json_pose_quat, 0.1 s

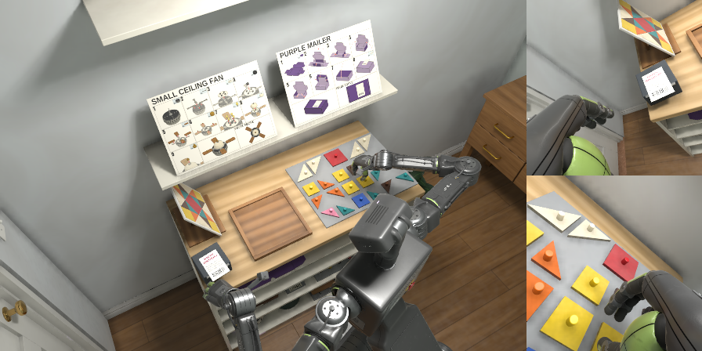R 382 -432 905, -1 1 -100, 95 -31 -1, 26, tips 15 27 124, 23 68 125, 6 68 125, -10 40 65, -21 39 59. L 308 398 1125, -1 -1 -100, -100 0 1, 96, tips 15 12 123, 21 -106 124, 4 -106 125, -13 -107 122, -28 -104 102. Base. Camera -173 638 2400, 46 -41 -79, -72 -70 -5
{"right": {"position": [0.382, -0.432, 0.905], "rotation": [0.005, -0.809, -0.588, 0.002], "gripper": 0.026, "thumb": [0.015, 0.027, 0.124], "index": [0.023, 0.068, 0.125], "middle": [0.006, 0.068, 0.125], "ring": [-0.010, 0.040, 0.065], "little": [-0.021, 0.039, 0.059]}, "left": {"position": [0.308, 0.398, 1.125], "rotation": [0.005, 0.707, -0.707, 0.000], "gripper": 0.096, "thumb": [0.015, 0.012, 0.123], "index": [0.021, -0.106, 0.124], "middle": [0.004, -0.106, 0.125], "ring": [-0.013, -0.107, 0.122], "little": [-0.028, -0.104, 0.102]}, "base": [0.000, 0.000, 0.000]}

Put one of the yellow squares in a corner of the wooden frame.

{"right": {"position": [0.375, -0.457, 0.888], "rotation": [0.005, -0.816, -0.578, 0.001], "gripper": 0.029, "thumb": [0.015, 0.024, 0.124], "index": [0.023, 0.069, 0.126], "middle": [0.006, 0.069, 0.125], "ring": [-0.010, 0.040, 0.066], "little": [-0.021, 0.040, 0.060]}}
